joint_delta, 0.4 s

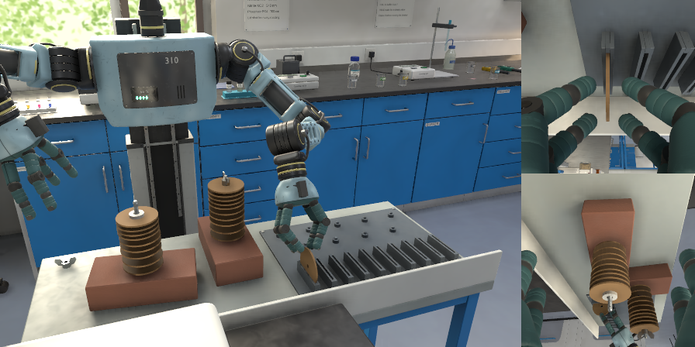R joints 119 56 -116 91 -57 73 38, 522 -231 224, 7 37 -93, -99 17 0, 112, tips 19 -66 131, 19 66 131, -19 66 131, -19 -66 131. L joints 41 36 -41 96 33 -80 -53, 606 216 75, 53 0 -85, 0 100 0, 20, tips 18 19 131, 19 -18 131, -19 -18 131, -19 17 131. Torso joints 679. Base. Camera 1255 -88 534, -87 28 -39, 31 95 0

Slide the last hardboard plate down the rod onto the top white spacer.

R500500500500500500500500t500500500i500500500m500500500r500500500 L500489493471492522493485t500492500i500508500m500508500r500492500 B500500500
